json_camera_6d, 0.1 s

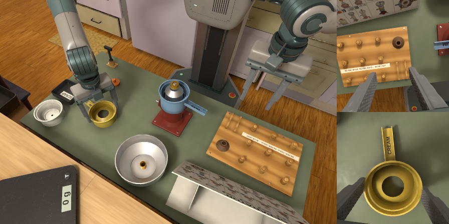R -259 0 831, -2 58 81, 81 -47 35, 105. L 253 -35 606, -1 58 81, -87 -41 28, 63. Base. Camera 716, 2 -58 -82
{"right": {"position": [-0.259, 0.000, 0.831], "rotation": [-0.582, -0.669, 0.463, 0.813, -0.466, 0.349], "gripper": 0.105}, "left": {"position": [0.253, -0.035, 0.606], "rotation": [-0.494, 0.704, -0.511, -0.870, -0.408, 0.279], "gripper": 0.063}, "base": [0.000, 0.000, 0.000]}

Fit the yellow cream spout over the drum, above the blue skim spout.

{"right": {"position": [-0.258, -0.007, 0.821], "rotation": [-0.557, -0.683, 0.472, 0.831, -0.446, 0.334], "gripper": 0.099}, "left": {"position": [0.253, -0.036, 0.606], "rotation": [-0.494, 0.704, -0.511, -0.869, -0.408, 0.279], "gripper": 0.063}, "base": [0.000, 0.000, 0.000]}
